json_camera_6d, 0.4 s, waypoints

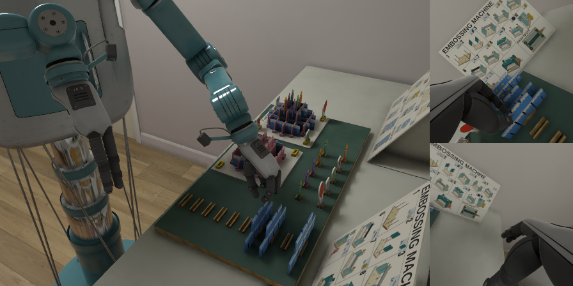R -184 33 634, 3 83 56, 48 49 -73, 96, tips 15 -12 123, 21 106 124, 4 106 125. L 104 120 873, 1 83 56, -76 -35 55, 0, tips 15 -36 124, 16 -58 125, 7 -43 74. Base. Camera 710, -3 -82 -56
{"right": {"position": [-0.184, 0.033, 0.634], "rotation": [0.877, -0.290, 0.383, 0.479, 0.485, -0.731], "gripper": 0.096, "thumb": [0.015, -0.012, 0.123], "index": [0.021, 0.106, 0.124], "middle": [0.004, 0.106, 0.125]}, "left": {"position": [0.104, 0.120, 0.873], "rotation": [-0.650, 0.431, -0.626, -0.760, -0.352, 0.546], "gripper": 0.000, "thumb": [0.015, -0.036, 0.124], "index": [0.016, -0.058, 0.125], "middle": [0.007, -0.043, 0.074]}, "base": [0.000, 0.000, 0.000]}

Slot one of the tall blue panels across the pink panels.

{"right": {"position": [-0.184, 0.034, 0.634], "rotation": [0.877, -0.290, 0.383, 0.480, 0.485, -0.731], "gripper": 0.096, "thumb": [0.015, -0.012, 0.123], "index": [0.021, 0.106, 0.124], "middle": [0.004, 0.106, 0.125]}, "left": {"position": [0.103, 0.136, 0.857], "rotation": [-0.515, 0.497, -0.698, -0.857, -0.268, 0.440], "gripper": 0.001, "thumb": [0.015, -0.036, 0.124], "index": [0.016, -0.058, 0.125], "middle": [0.007, -0.044, 0.074]}, "base": [0.000, 0.000, 0.000]}
